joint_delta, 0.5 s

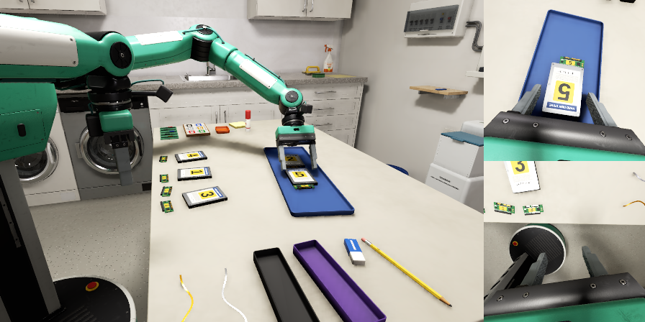R joints 99 0 -94 100 -82 85 -145, 434 137 942, 1 0 -100, 90 -44 1, 63. L joints -52 105 21 79 151 -45 99, 584 594 835, 43 -45 -78, -73 -68 0, 82. Torso joints 561. Camera 908 -124 1163, -55 74 -38, 80 60 0

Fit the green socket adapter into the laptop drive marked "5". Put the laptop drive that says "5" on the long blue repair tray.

R500500500499500500499500 L784347485618190339755500
